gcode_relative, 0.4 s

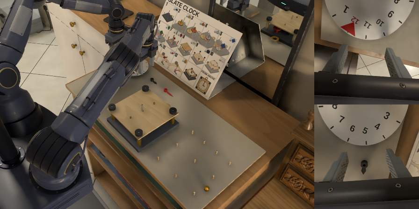R 615 93 60, 0 -1 -100, 98 19 0, 64. L 584 252 60, 0 -1 -100, -98 -19 0, 64. Base. Camera -46 -748 914, 46 53 -71, 76 -65 1

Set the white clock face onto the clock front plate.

T1 G91 G1 X0.0 Y-0.8 Z-3.4
T2 G91 G1 X0.5 Y-0.3 Z-4.0
